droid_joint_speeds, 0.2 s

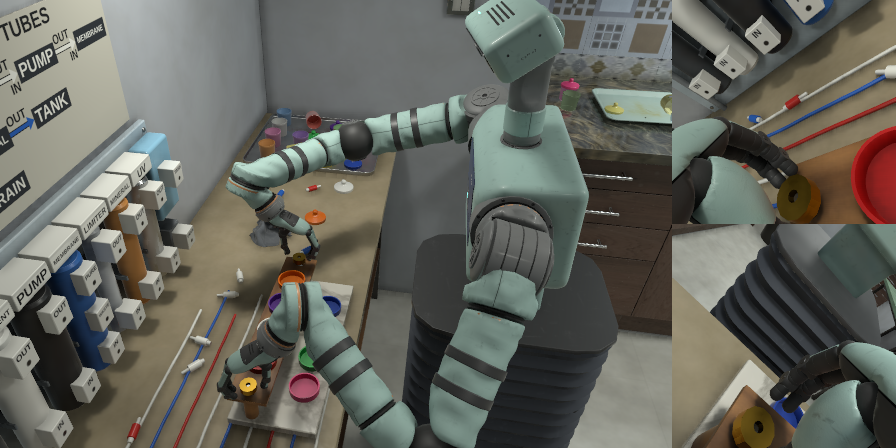R joints 75 17 -59 62 157 -142 -59, 429 -13 975, 0 0 -100, -100 7 0, 40, tips 13 13 104, 20 65 106, 5 66 105. L joints 14 45 -9 125 62 -122 98, 431 339 957, 1 0 -100, -88 -47 0, 40, tips 12 -13 105, 20 -66 106, 6 -66 106. Torso joints 308. Base. Camera 173 883 1727, 15 -79 -59, -98 -19 0

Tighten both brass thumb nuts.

[-0.10, -0.08, 0.02, -0.11, -0.15, 0.00, -0.12, 0.50, 0.000, 0.000, 0.000, 0.000, 0.000, 0.000, 0.000, 0.000, 0.000, 0.00, -0.01, 0.00, 0.01, 0.00, -0.01, 0.01, 0.50, 0.000, 0.000, 0.000, 0.000, 0.000, 0.000, 0.000, 0.000, 0.000, 0.000, 0.000, 0.000, 0.00]
